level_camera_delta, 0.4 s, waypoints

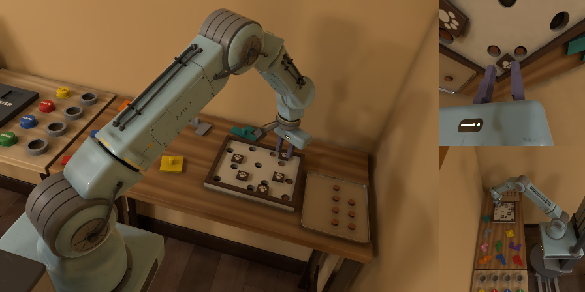R 232 671 797, -1 100 1, -68 -1 74, 28. Base. Camera 726, 5 65 76, 100 -7 0

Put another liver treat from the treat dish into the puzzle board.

R630510410500500500500 B500500500
